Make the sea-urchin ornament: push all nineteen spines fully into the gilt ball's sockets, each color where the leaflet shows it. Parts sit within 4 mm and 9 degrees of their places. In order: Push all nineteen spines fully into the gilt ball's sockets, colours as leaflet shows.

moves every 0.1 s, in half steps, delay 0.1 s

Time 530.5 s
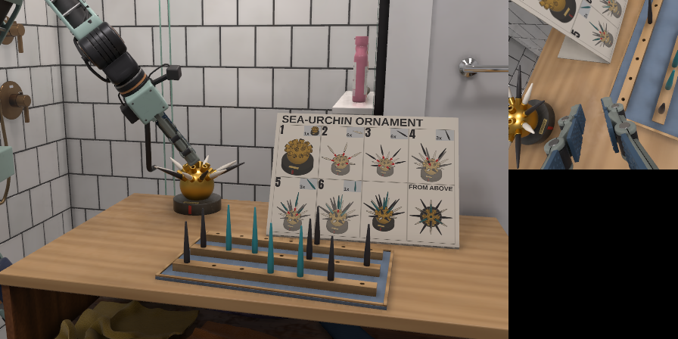C512 R465553530554575539536521409026e374459558

R476522411503484468500
R476524411503486465500
R476522411503486465500e506556411
R476522408502488466500e503564411
R476524408502490466500e498572408
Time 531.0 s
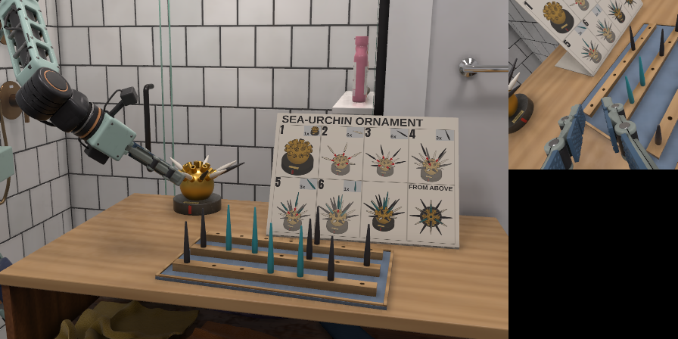C512 R459559505569554549553509416026e375473534

R476524411502492469500
R478522415500494479500
R481518428499496487500
R486512445
R491508463
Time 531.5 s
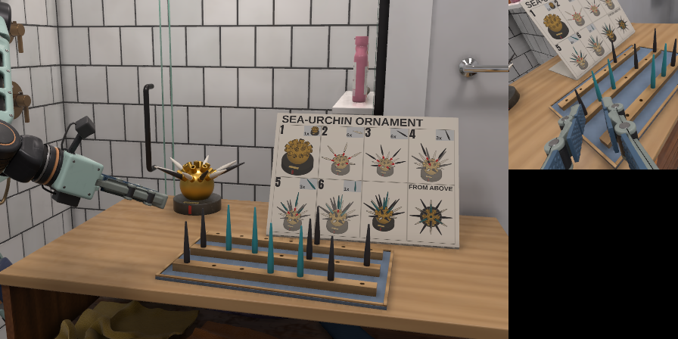C512 R454564484574541554559500419026e373490515

R497504481
hold
hold
hold
R508514506
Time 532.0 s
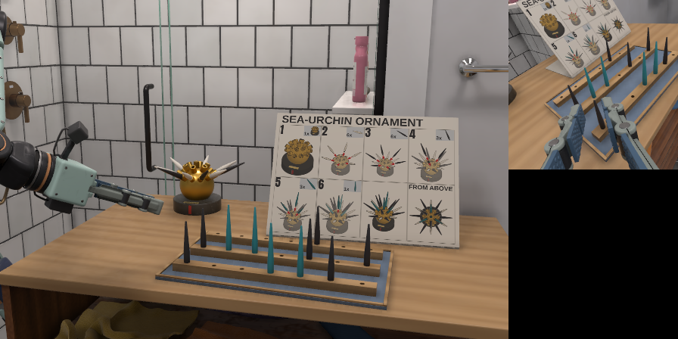C512 R454565482574541553558500419026e372492514

R516530512
R526554520501502499500
R533568524
R537572529
R538570527e530546503
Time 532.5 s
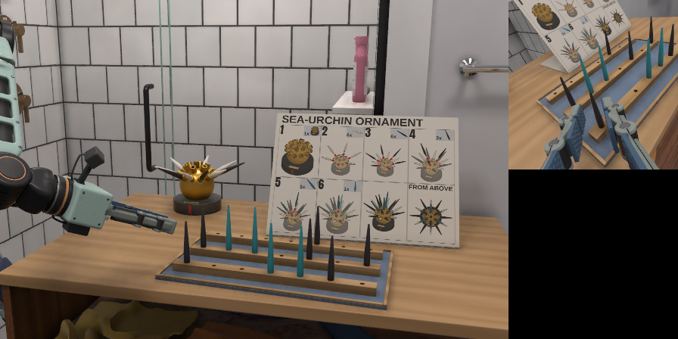C512 R461579488575540553558500419026e377500513

R531560523
R525548518500500500494
R518534514
R512524508
R506512503
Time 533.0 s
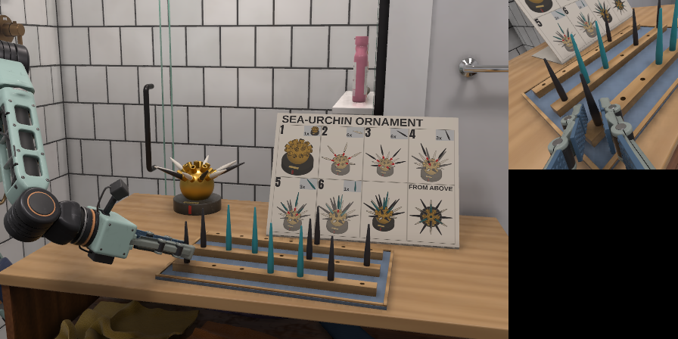C512 R467591492575540554558500419020e381508514

R501504501
hold
R500500500500502500480
hold
hold
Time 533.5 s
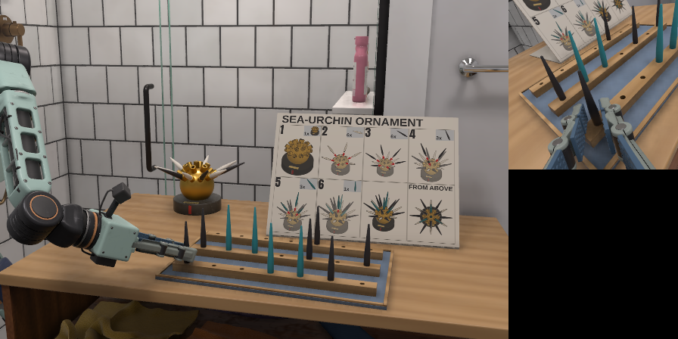C512 R468591492575539553557500418020e381508514

hold
hold
hold
hold
hold
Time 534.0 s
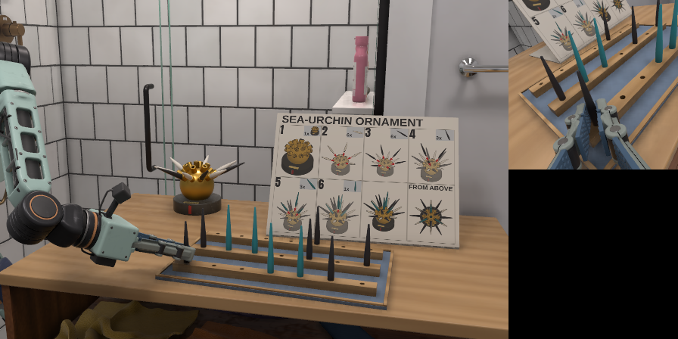C512 R468591492575540553557500418011e381508514

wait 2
R500484500
R500466500
R500444500
R501430504
R503418521499498501500
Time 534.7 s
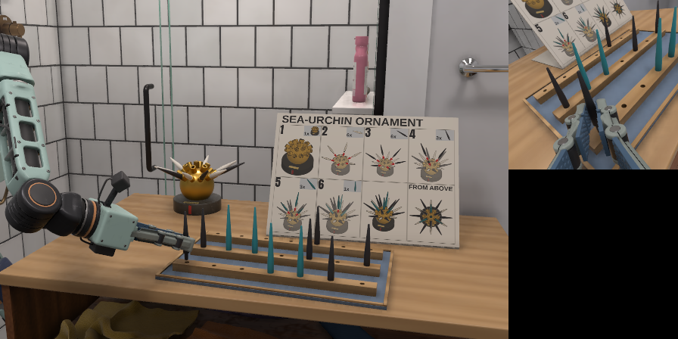C512 R468583492575540552557500418011e380500516

R505412544497498503500e500418548
R508420568494498508500
R510434585488496514500
R511448595484494518500
R512454600483496520500
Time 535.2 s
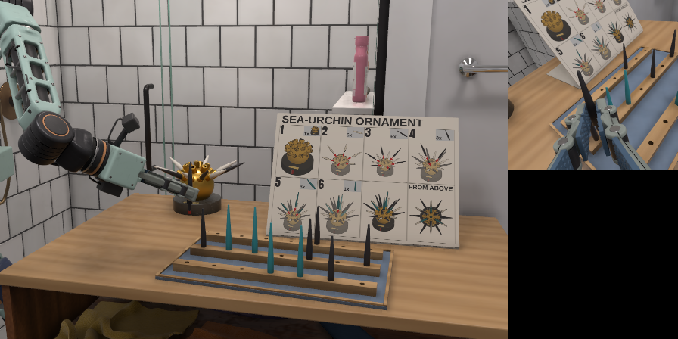C512 R469563509572548550558498419011e379475534

R513460604482496522500
R512468603481494520500
R511472605481494520500
R511474605482494522500
R513476607482494522500
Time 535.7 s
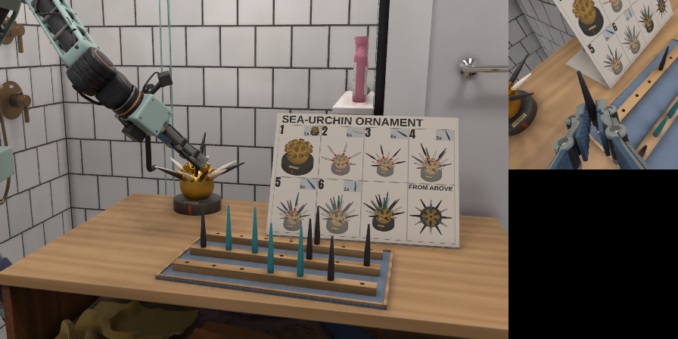C512 R472553537559569542562495422011e374459559

R514480608482494522500e490478582
R515482610483494520500e496486579
R514484611483494520500
R514490608483494520500
R513496610483494520500
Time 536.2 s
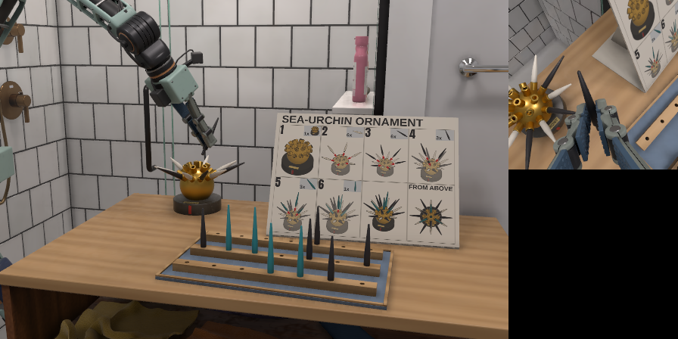C512 R475549566541585532567495426011e373455579

R513506610485494522500
R513512610485494522500
R513522607485494522500
R513532604486494521500e542550567
R513546601488494516500
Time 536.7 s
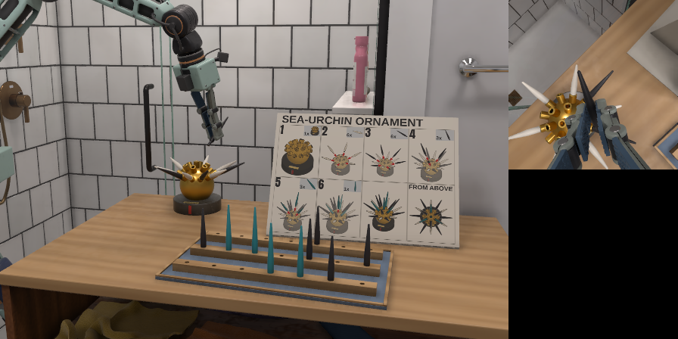C512 R478552596521596519572498430011e381464596

R509554594491494514500
R506556575
R507554556499500501500
R504546531500500500500
R502538514
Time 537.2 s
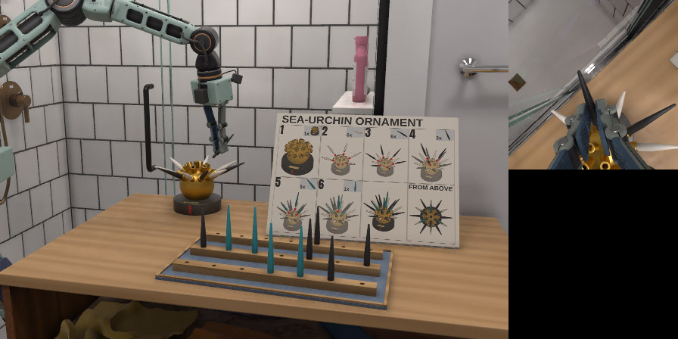C512 R480566616512598513574500433011e387475606

R501520504
hold
hold
hold
R497502494
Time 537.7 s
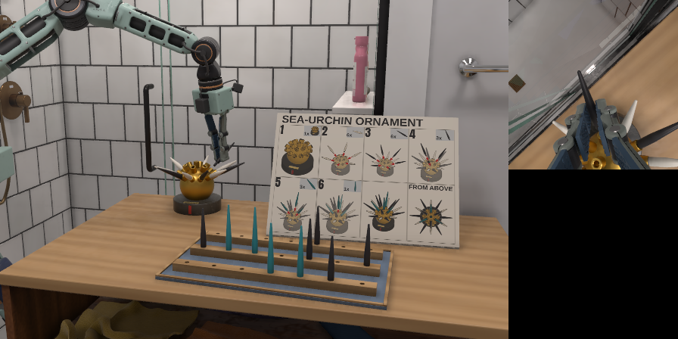C512 R480570617512598513574500433011e388476607

R493506490
R491508487
R491508487
R491508490
R492508491
